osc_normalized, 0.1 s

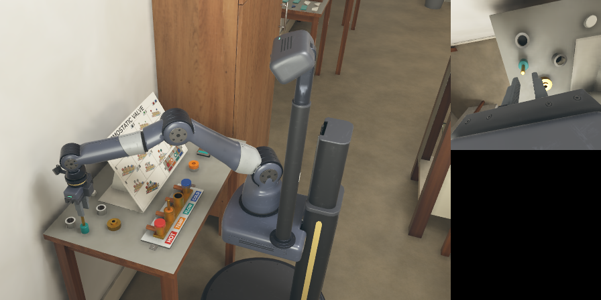R 601 330 105, -1 0 -100, 12 -99 0, 28. Base. Camera -205 1280 1218, 25 -77 -59, -95 -32 3

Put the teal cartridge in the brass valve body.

[0.002, 0.005, -0.004, 0.000, 0.000, 0.000, 0.49, 0.000, 0.000, 0.000]
